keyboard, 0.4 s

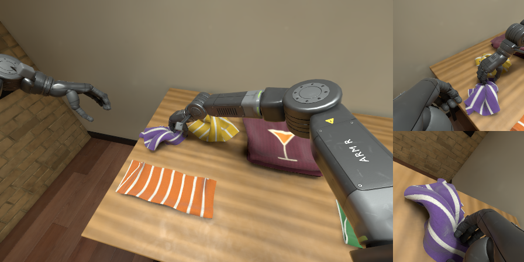R -80 547 465, 0 100 0, -82 0 58, 37, tips 15 21 124, 21 73 125, 4 73 125, -12 74 122, -28 76 109. L -338 371 409, 41 88 -25, -53 0 -85, 53, tips 15 -13 124, 21 -81 125, 4 -81 125, -12 -81 122, -28 -83 109. Base. Head 0 46. Camera 1374, -1 76 65, 100 1 0

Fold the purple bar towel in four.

R> f11 s1
